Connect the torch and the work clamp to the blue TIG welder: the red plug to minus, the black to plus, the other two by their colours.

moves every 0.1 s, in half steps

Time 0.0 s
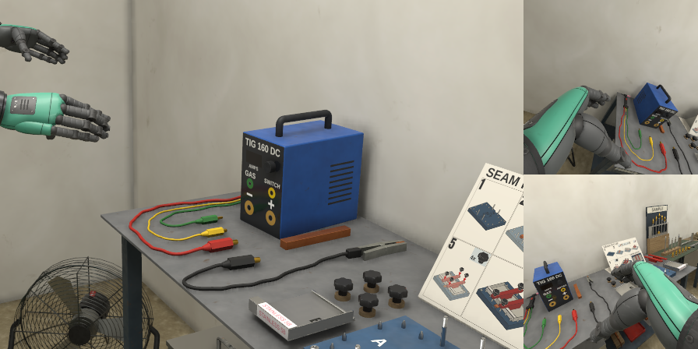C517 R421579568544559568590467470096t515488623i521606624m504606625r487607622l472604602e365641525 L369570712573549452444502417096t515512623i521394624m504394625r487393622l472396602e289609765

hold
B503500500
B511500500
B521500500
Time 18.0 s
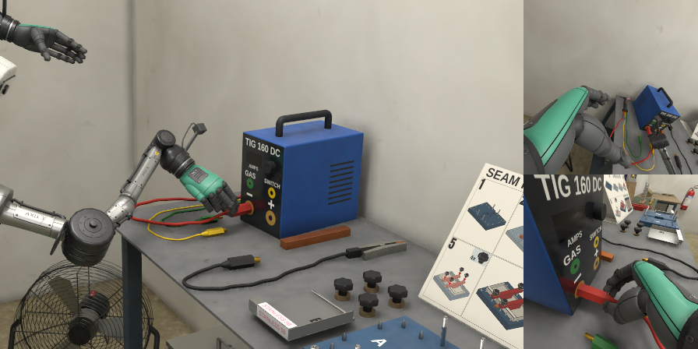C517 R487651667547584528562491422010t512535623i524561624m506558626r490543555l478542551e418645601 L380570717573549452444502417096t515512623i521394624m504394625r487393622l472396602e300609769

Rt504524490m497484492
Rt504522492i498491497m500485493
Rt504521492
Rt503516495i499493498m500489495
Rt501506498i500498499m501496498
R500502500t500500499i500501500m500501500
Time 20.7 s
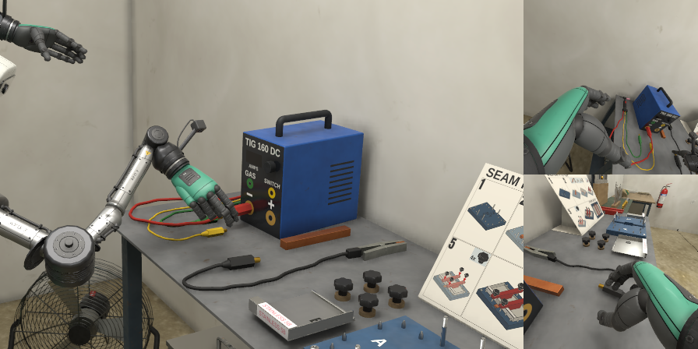C517 R487640625551584520548491413045t515517624i524577626m506577625r490540566l478539560e415644574 L380570717573549452444502417096t515512623i521394624m504394625r487393622l472396602e300609769

R515514405500514500500e477498438
R511530417500512500500e475500441
R506544446500508500500
R502548476
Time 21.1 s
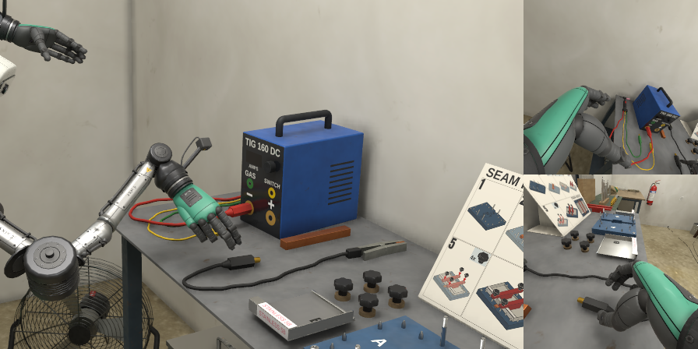C517 R489647610552584516542492409045t515517624i524577626m506577625r490540566l478539560e410645562 L380570716573549452444502417096t515512623i521394624m504394625r487393622l472396602e300609769

R501530492
R500510498
hold
hold
R515522508t500503500i500498500m500498500
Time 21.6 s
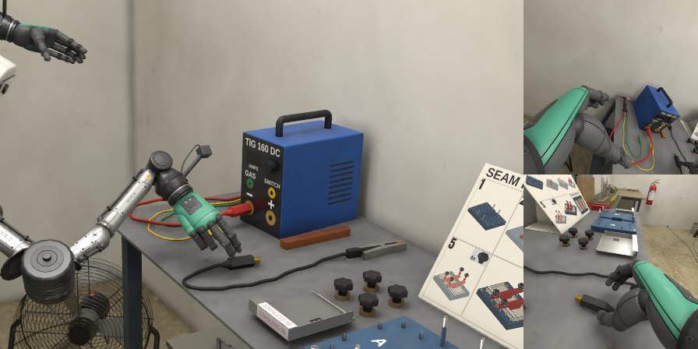C517 R489650609552584516541492409045t515517624i524577626m506577625r490540566l478539560e408647561 L380570717573549452444502417096t515512623i521394624m504394625r487393622l472396602e300609769

R530542515t501512498i499494499m500494498r500500498l501500498
R526550514t500505499i500497499m500497499r500499500l501500500
R513542508t500498500i500501500m500501500r500500501
R504524503
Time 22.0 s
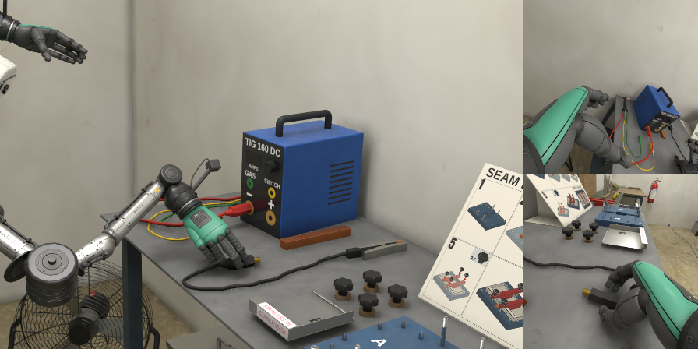C517 R494659612552584516541492409036t515523623i524573625m506573624r490540566l479539559e409650564 L380570717573550452444502417096t515512623i521394624m504394625r487393622l472396602e300609769

hold
Rt499497501
Rt499497501
Rt499501501i500497500m500498501
Rt499506500i500492500m500492500
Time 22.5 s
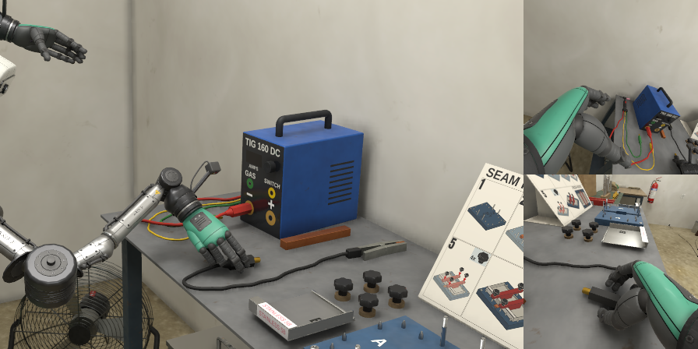C517 R494660612552584516541492409040t516520624i524576625m506575625r490540566l479539560e408650564 L380570717573549452444502417096t515512623i521394624m504394625r487393622l472396602e300609769

Rt499511500i500488500m500488500
Rt499512500i500488500m500488500
R500504500m500491500
Rt501506498i499498499m500498499r500500499l500500499
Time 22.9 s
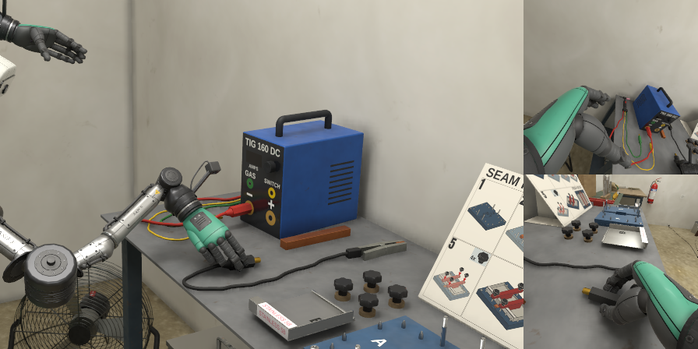C517 R494659612553584516541491409022t515528625i524564626m507566626r490540566l479539560e408650564 L380570716573549452444502417096t515512623i521394624m504394625r487393622l472396602e300609769

Rt501515494i499495497m499495496r500500497l500500497
Rt502521491i498492496m499492495
Rt502519493i499491497r500500497
Rt502519494i498488497m499488497r500500497l501501498
